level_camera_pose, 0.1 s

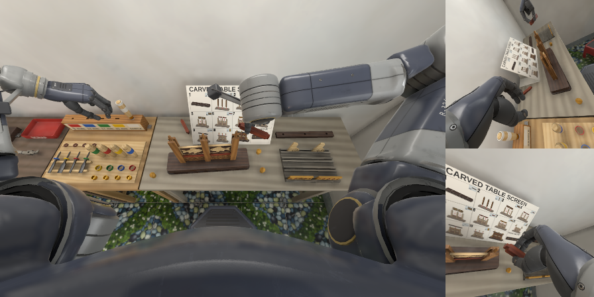R 88 401 289, -5 100 -5, 42 7 91, 13, tips 15 34 125, 24 62 125, 7 62 126, -10 42 56, -22 42 51. L -422 406 345, 8 100 3, -92 9 -38, 19, tips 15 -30 125, 24 -64 125, 7 -64 126, -10 -40 66, -21 -40 59. Base. Head 0 62. Camera 713, 0 88 47, 100 0 0
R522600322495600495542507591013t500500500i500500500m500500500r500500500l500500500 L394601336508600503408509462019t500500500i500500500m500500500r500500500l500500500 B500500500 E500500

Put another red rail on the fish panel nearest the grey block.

R511600321497600496526505596000t502516495i499494498m499493497r500500501l501500500 Ll500500499
